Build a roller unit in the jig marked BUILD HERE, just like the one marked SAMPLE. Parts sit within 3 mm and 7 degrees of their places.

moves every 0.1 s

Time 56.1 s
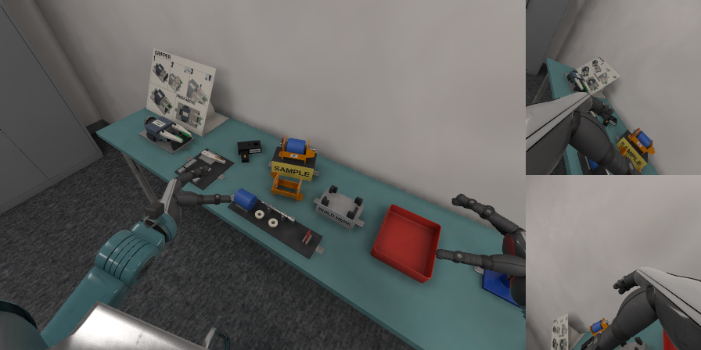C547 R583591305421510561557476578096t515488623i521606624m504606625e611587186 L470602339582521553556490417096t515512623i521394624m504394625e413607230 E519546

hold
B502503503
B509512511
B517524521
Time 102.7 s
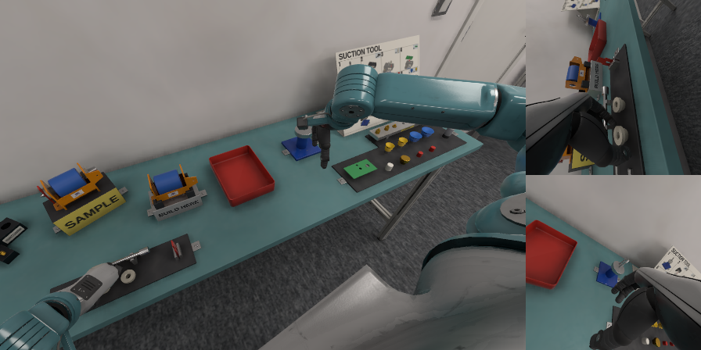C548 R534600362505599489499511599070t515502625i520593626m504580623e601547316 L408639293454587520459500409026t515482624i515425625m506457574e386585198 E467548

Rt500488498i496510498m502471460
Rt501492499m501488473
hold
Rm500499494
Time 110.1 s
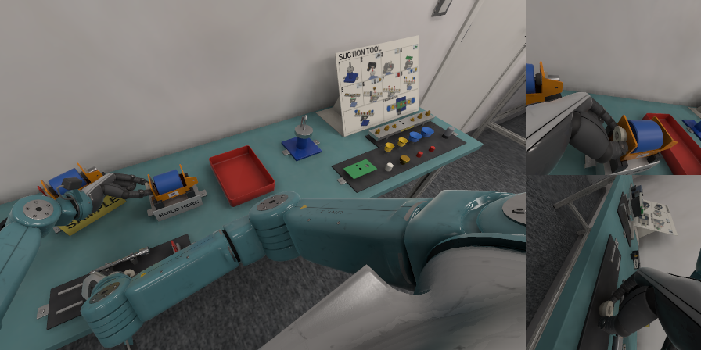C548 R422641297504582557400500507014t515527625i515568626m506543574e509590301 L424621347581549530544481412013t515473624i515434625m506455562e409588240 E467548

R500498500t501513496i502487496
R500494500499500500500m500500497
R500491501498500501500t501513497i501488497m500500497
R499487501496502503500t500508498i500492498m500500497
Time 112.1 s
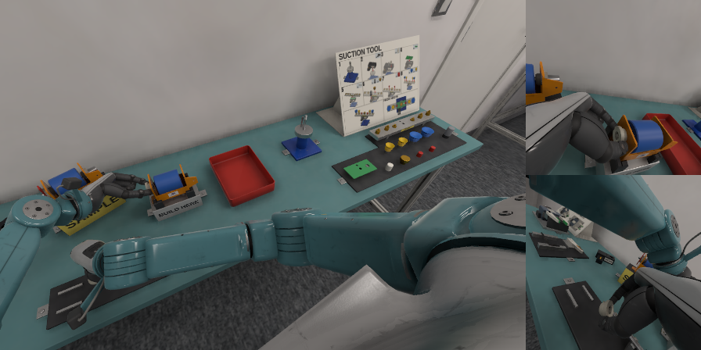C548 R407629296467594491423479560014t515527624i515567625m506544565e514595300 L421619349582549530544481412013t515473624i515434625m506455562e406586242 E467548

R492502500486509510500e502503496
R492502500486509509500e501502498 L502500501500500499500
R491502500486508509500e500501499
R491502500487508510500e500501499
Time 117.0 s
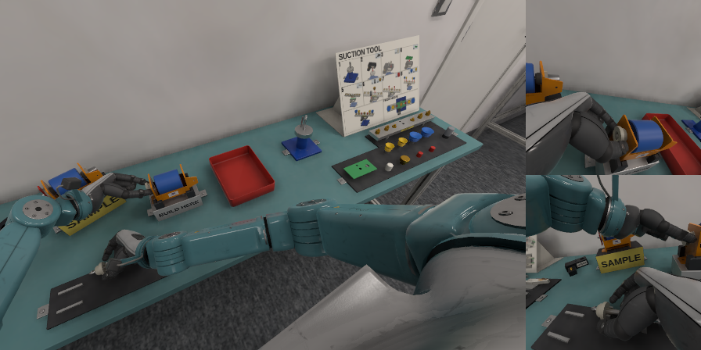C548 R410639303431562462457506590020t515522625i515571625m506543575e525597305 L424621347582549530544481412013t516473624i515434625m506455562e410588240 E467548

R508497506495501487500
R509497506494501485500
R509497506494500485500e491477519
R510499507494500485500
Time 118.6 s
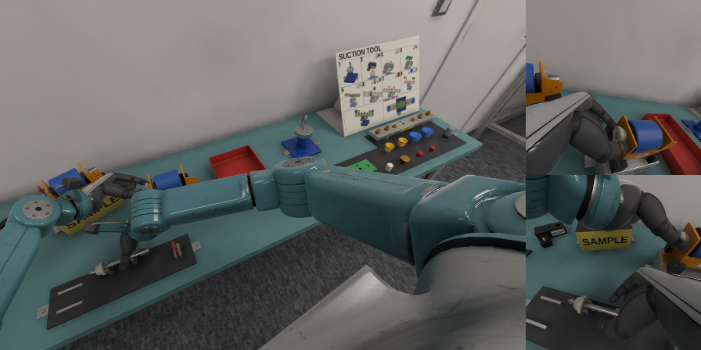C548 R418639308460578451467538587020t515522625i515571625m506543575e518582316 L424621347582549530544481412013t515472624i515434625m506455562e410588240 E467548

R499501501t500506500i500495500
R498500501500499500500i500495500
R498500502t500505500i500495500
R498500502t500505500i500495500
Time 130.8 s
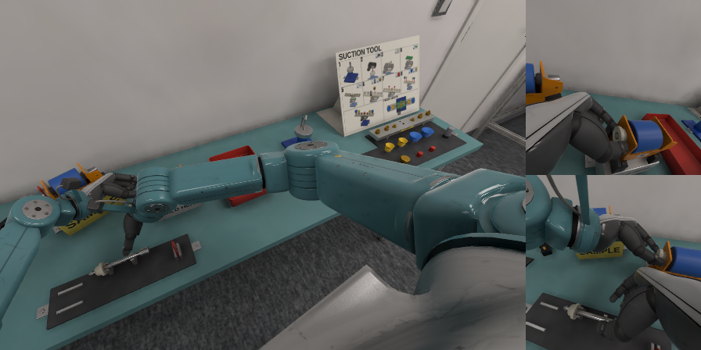C548 R422630312461577451465537586023t515520624i516573626m506543574e523578322 L424621347582549530544481412013t515473624i515434625m506455562e410588240 E467548

R493517491
R494516492t500501501i499499500
R495514494
R496511495
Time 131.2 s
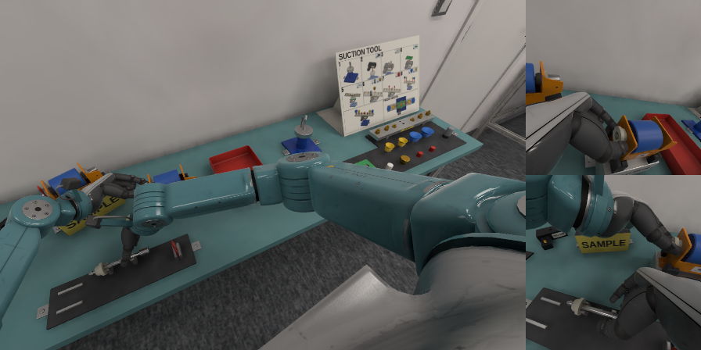C548 R419636309461577451466537586022t515521625i515573626m506543574e520581318 L424621347582549530544481412013t515473624i515434625m506455562e410588240 E467548

R497508496t500501500i500499500
R498506497
R498504498
hold
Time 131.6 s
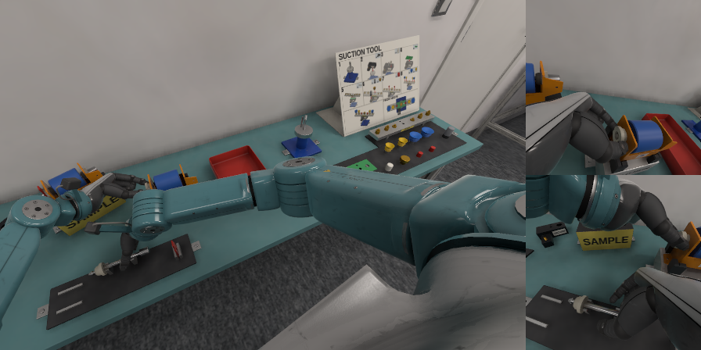C548 R418639307460577451466537586021t515522625i515572626m506543574e519582316 L424621347582549530544481412013t515473624i515434625m506455562e409588240 E467548

R500500500
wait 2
R500500500500500499500t500504500i500495500
Rt500506500i500494500
Ri500494500
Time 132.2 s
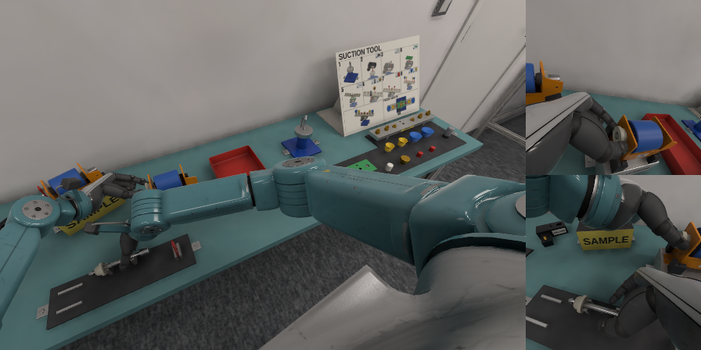C548 R418639307461578451466538586016t515525625i515569626m506543574e518582316 L424621347582549530544481412013t515473624i515434625m506455562e409588240 E467548

R501500500t500505500i500494500
Rt500505500i500494500
Rt500505500i501494500
Rt500505500i501494500
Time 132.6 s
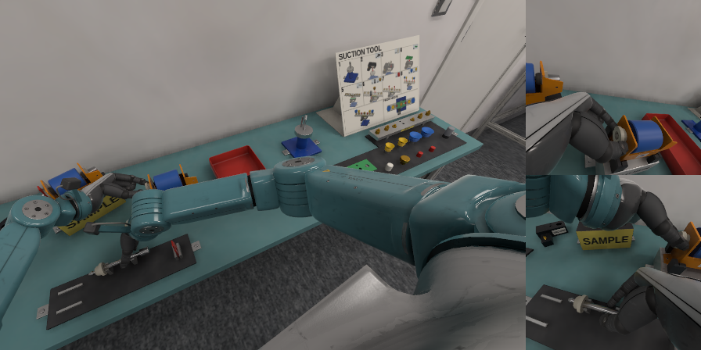C548 R418639307461578451466538586006t515531625i515561626m506543574e518582316 L424621347582549530544481412013t515473624i515434625m506455562e409588240 E467548

Rt500505500i501494500
Rt500505500i501494500
Rt500505500i500495500
Rt500504498i500495498
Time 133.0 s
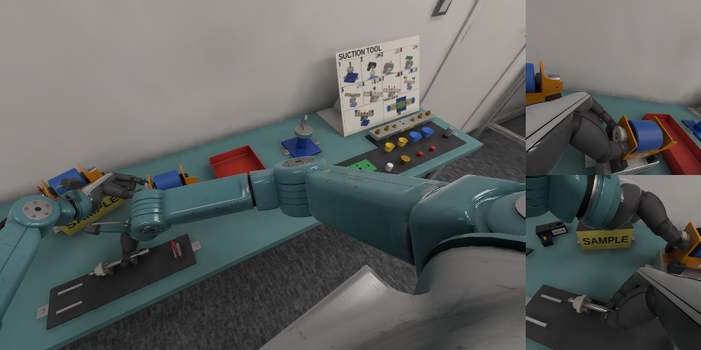C548 R418639307461578451466538586000t515535625i516557627m506543574e518582316 L424621347582549530544481412013t515473624i515434625m506455562e409588240 E467548

Rt501510496i502489495m500500498
Rt501515494i503484493m500500497
R500499500t502516494m500500497
R500496500m500500497
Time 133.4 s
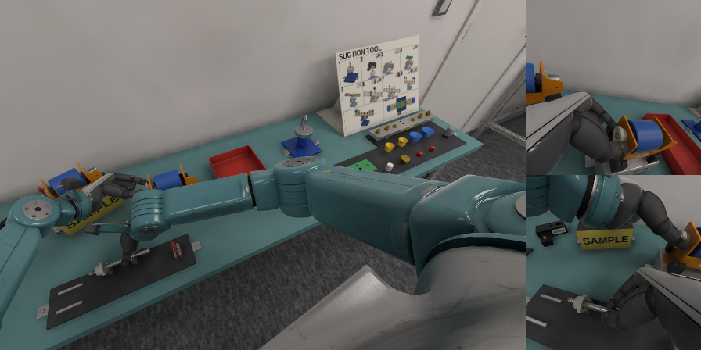C548 R418639307461578451466538586000t515536624i516555626m506544571e518582316 L424621347582549530544481412013t515473624i515434625m506455562e409588240 E467548

R501492501t502515495i503484494m500500497
R505485503500500501500m500500497
R510479507499500502500
R520477513498500504500m500500497e526492519
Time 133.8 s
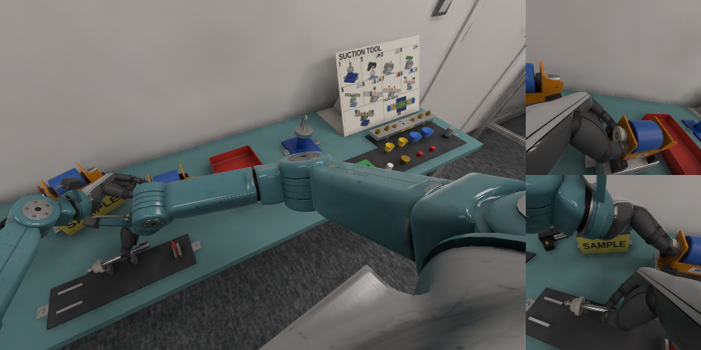C548 R421633309460577451465537586000t515537624i518556626m506544568e522581319 L424621347582549530544481412013t515473624i515434625m506455562e410588240 E467548

R529477519497500505500e537492522
R537481525498500504500m500500497e543492520
R541486529498500503500e546491517
R543491530t503515495m500501498 Lt503488497
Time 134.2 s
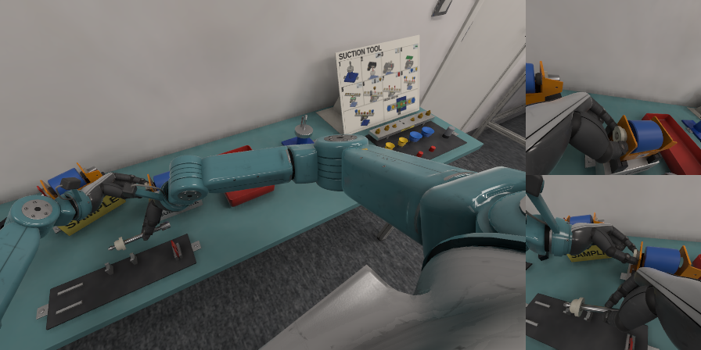C548 R432623320455573449464538585000t515537624i518555626m506544565e536575329 L421619348582549530543481412013t515473624i515434625m506455562e406586242 E467548

R543494532
R543495533
R543496533
R544495533500500500500e540484503
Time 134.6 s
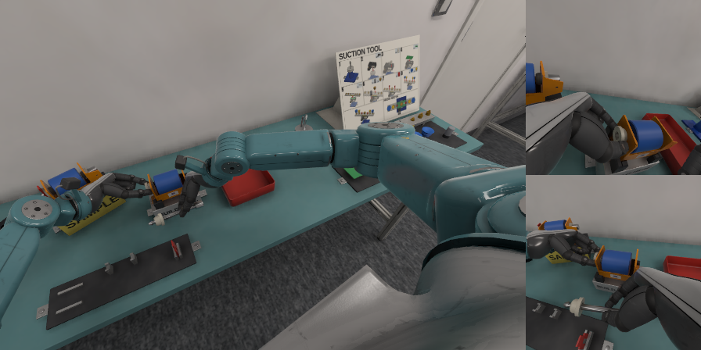C548 R451621334455573448464538585000t515537624i518556626m506545564e555570331 L421619348582549530543481412013t516473624i515434625m506455562e406586242 E467548

R543495533e537483501
R540496535t504515495m500501499e531484500
R535497538
R528499543
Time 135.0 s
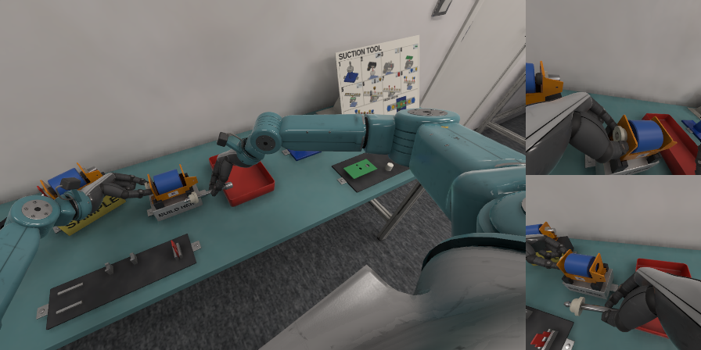C548 R468619349455573448464538585000t515537624i518556626m506545563e568564332 L421619349582549530543481412013t516473624i515434625m506455562e406586242 E467548

R520500546500501500500
R510501544500501499500
R501500537501500498500
R492499526502500496500t505515495
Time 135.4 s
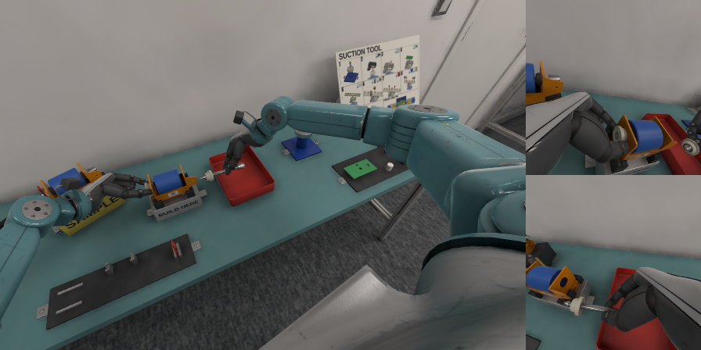C548 R474619365455573448464538585000t515537624i518556626m506546563e566563331 L422619347582549530544481412013t516473624i515434625m506455562e408586239 E467548

R486498515503501495500
R486498506503500496500
R489498501502500497500
hold
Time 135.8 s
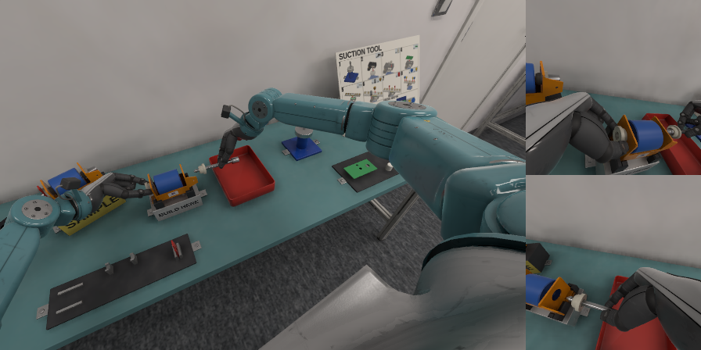C548 R468619371459577451467538587000t517537624i518556626m506546563e557563334 L421619349582549530543481412013t516473624i515434625m506455562e406586242 E467548

R498500500
hold
Lt501488497
hold
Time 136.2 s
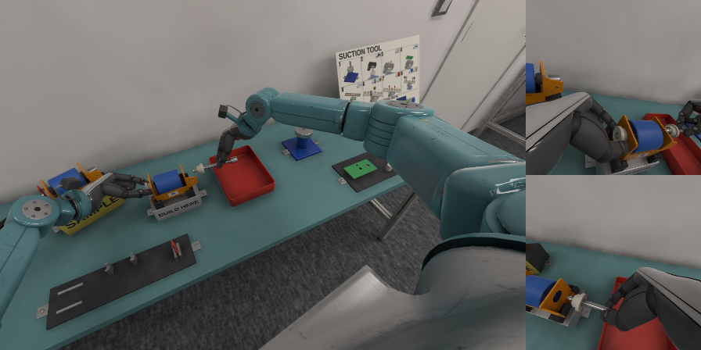C548 R467619371460577451467538587000t518537624i518556626m506546563e556562334 L421619349582549530543481412013t516473624i515434625m506455562e406586242 E467548

R499500499501500498500
R497500498501500497500
R493500497502500497500
R491500496502500497500
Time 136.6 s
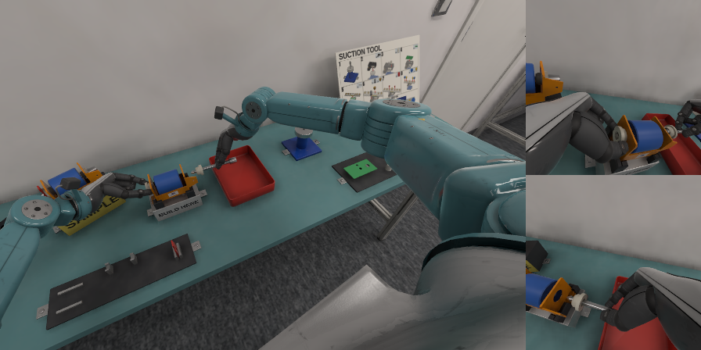C548 R466619371462580453469537587000t518537624i518556626m506546563e555562335 L421619349582549530543481412013t516473624i515434625m506455562e406586242 E467548

R489500494501499498500
R489501494
R489501494500500499500
R490500495
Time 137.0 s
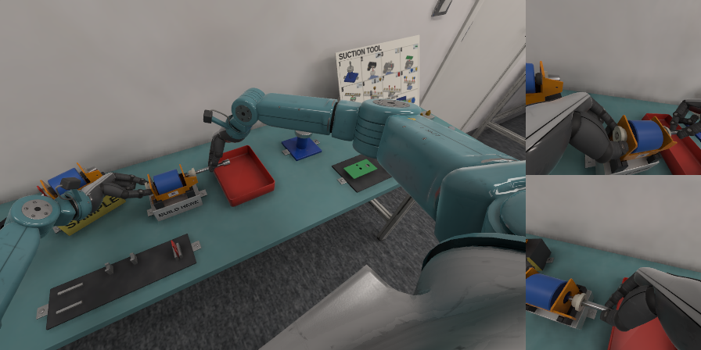C548 R461619368465581453469537588000t518537624i518556626m506546563e551562335 L421619349582549530543481412013t516473624i515434625m506455562e406586242 E467548

R491500496
R493500496
R495499498
R497499499
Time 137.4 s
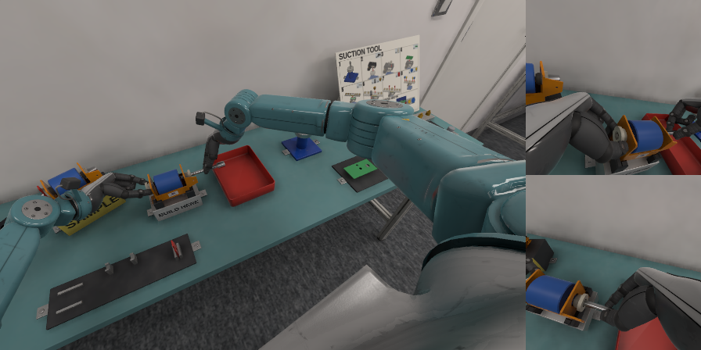C548 R458619367465581453469537588000t518537624i518556626m506546563e548562335 L421619349582549530543481412013t516473624i515434625m506455562e406586242 E467548

hold
hold
R498500499
R496500498
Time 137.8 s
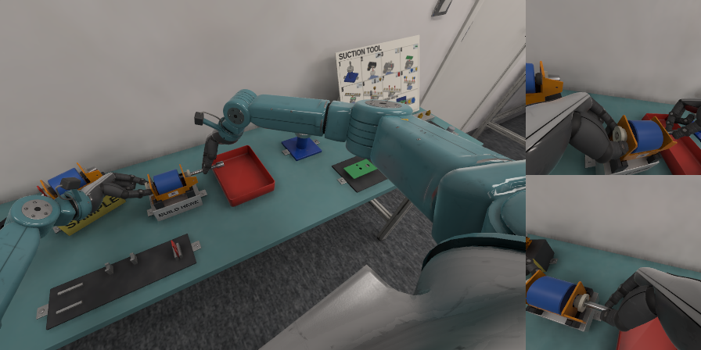C548 R458619366465581453469537588000t518537624i518556626m506546563e548562335 L421619349582549530543481412013t516473624i515434625m506455562e406586242 E467548

R494499496501500499500
R492499495e493496501
R489499495e491496501
R488499495
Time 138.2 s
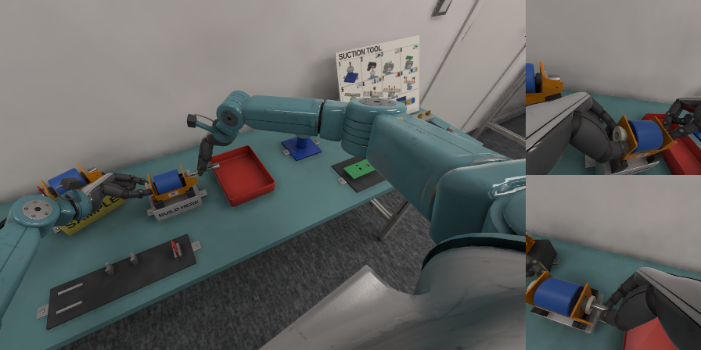C548 R454619365465582454470537588000t518537624i518556626m506546563e545562335 L421619349582549530543481412013t516473624i515434625m506455562e406586242 E467548

R489500494
R491499495
R492499496
R493500497
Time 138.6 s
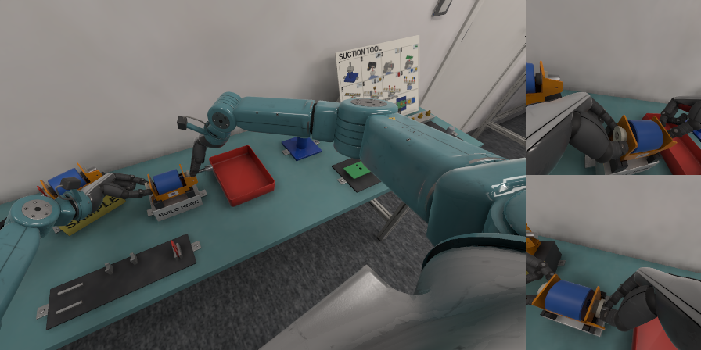C548 R450619363465582454470537588000t517537624i518556626m506546563e542562335 L421619349582549530543481412013t516473624i515434625m506455562e406586242 E467548

R495500497
hold
R498501499500499500500
hold
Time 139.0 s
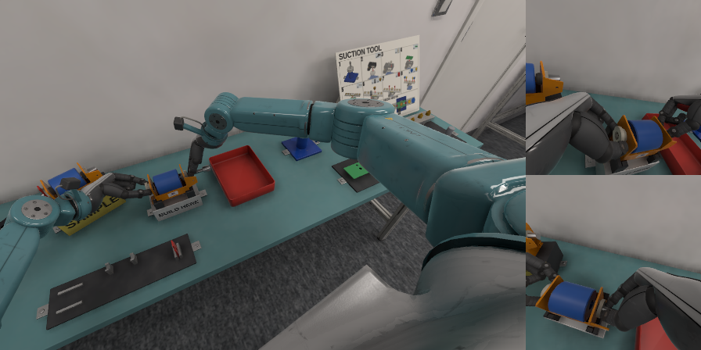C548 R449619362466582454469537588000t517537624i518556626m506546563e541562335 L421619348582549530543481412013t516473624i515434625m506455562e406586242 E467548

hold
Rt502511497i500487495
Rt501504499i500496499
Rt500499500i500501500
Ri501501500
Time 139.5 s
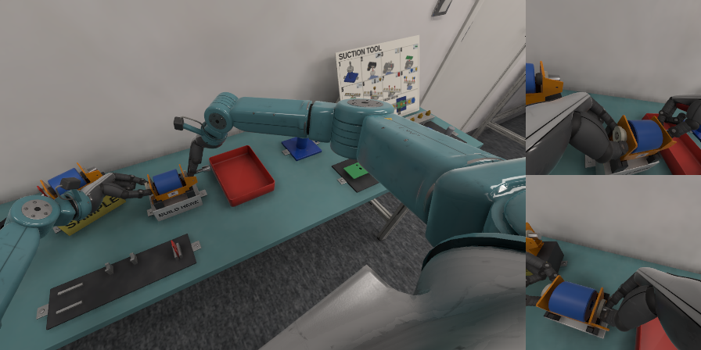C548 R448619362466582454469537588001t517536624i518557626m506546563e541562335 L421619349582549530543481412013t516473624i515434625m506455562e406586242 E467548

Rt501498500i501502500
Rt500498500i500502500
Rt500494500i499507500m500499502
Rt499488499i498510499m500498506
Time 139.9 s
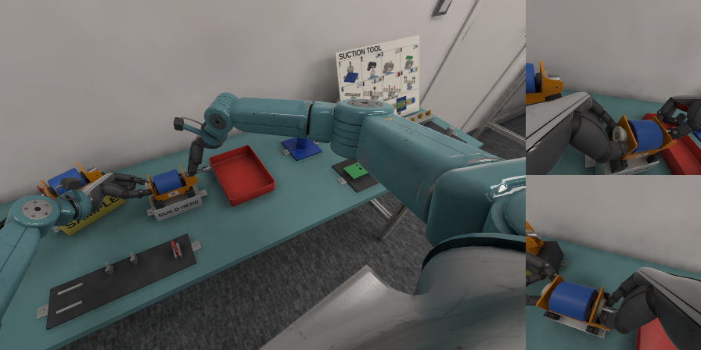C548 R449619362466582454469537588007t517531624i518562626m506545564e541562335 L421619349582549530543481412013t516473624i515434625m506455562e406586242 E467548

Rt499488499i498508499m500498507
Rt498489500m500499507
Ri499501500m500500505
Rt498491501i499500500m500500502
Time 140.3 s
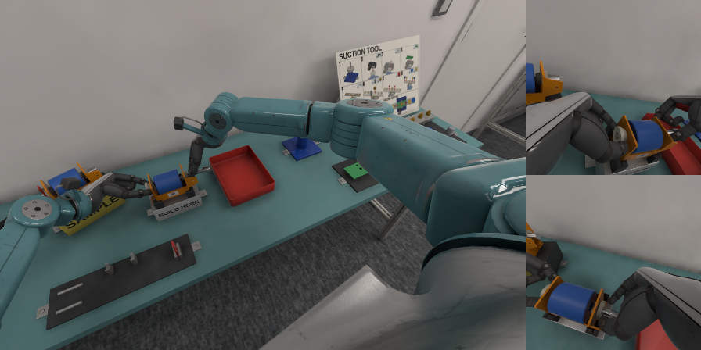C548 R448619362466582454469537588015t516526623i516568625m506543572e540562335 L421619348582549530543481412013t515473624i515434625m506455562e406586241 E467548

Rt498491501m500500502
R502499499t497491501
R505499500t497491502
R511498503t497491502
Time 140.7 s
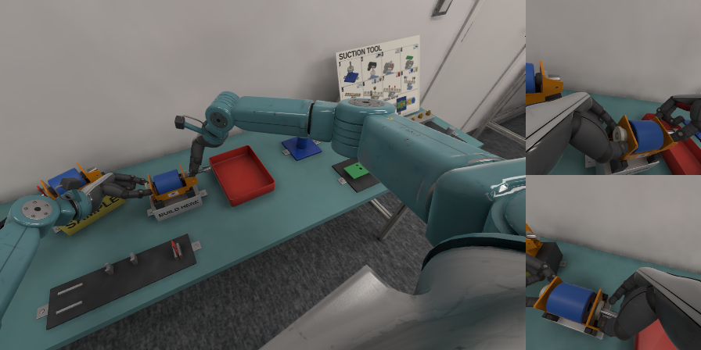C548 R449619363465582454469537588016t516525624i515568625m506543573e541562335 L421619348582549530543481412013t516473624i515434625m506455562e406586241 E467548

R518497506
R525497510t496491501
R528497512
R528498511500497502500t500503500
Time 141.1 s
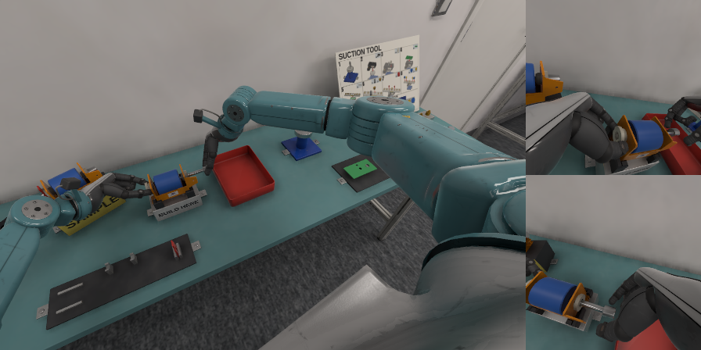C548 R458617367466582454469536588023t513517625i515568625m506543573e548561336 L421619349582549530543481412013t516473624i515434625m506455562e406586242 E467548

R524499507500495504500t502508499
R517500501500493506500
R509500496500491507500
R501501493500492506500t501502500
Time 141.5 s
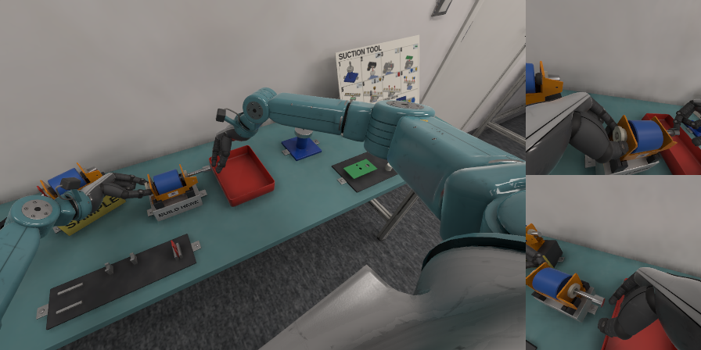C548 R467617365464579450457533584016t515524624i515568625m506543573e558562333 L422619347582549530544481412013t516473624i515434625m506455562e408586240 E467548

R495501492500494504500
R491500492500497503500t500501500
R489500494e495498501
R489500494
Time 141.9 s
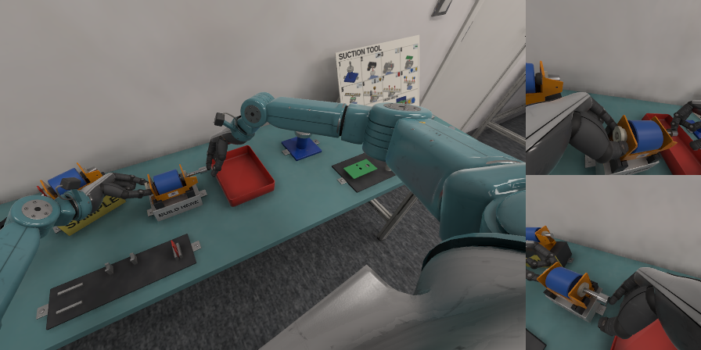C548 R462617364463578449452531582015t515526624i515568625m506543573e556564334 L421619349582549530543481412013t516473624i515434625m506455562e406586242 E467548

R490499495i500499500
R491500495
R491500496
R491500495
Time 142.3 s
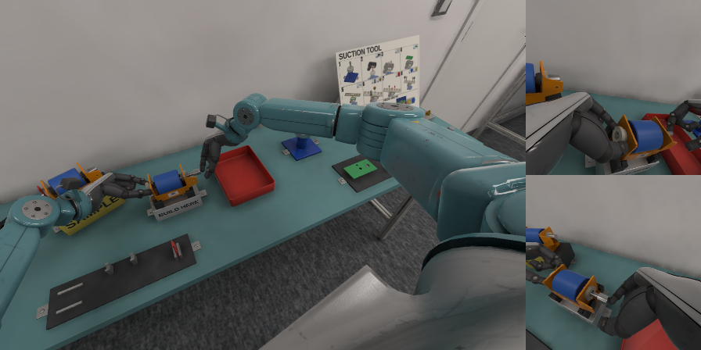C548 R458617362463578449452531582015t515526624i515569626m506543573e553563334 L421619349582549530543481412013t516473624i515434625m506455562e406586242 E467548

R491500495i500498500
R491500496
R493500497
hold
